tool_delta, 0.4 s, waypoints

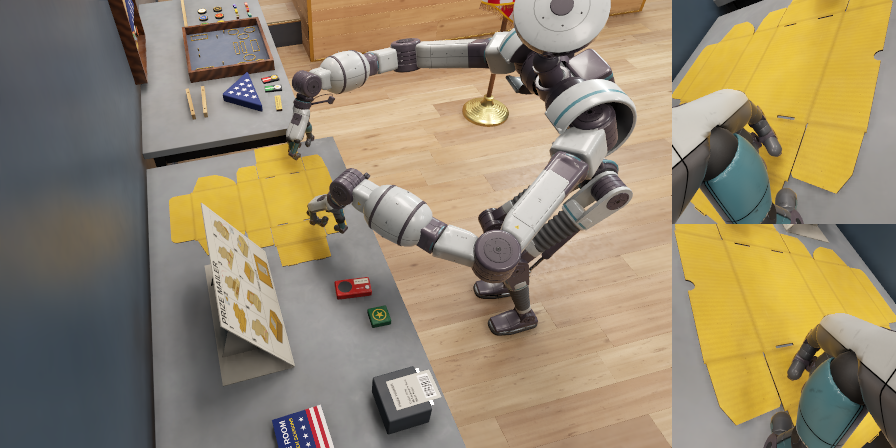R -149 1271 1583, 7 99 11, -51 13 -85, 26, tips 24 26 133, 25 91 135, 8 54 93. L -49 1270 1187, 11 99 -8, 85 -14 -51, 26, tips 24 -25 133, 26 -90 136, 8 -54 93. Base. Camera 1303, -1 72 69, 100 2 0

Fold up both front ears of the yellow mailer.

R500500500500500500501t500500500i500500500m500500500 L500500500500500500492t500500500i505517493m500500499
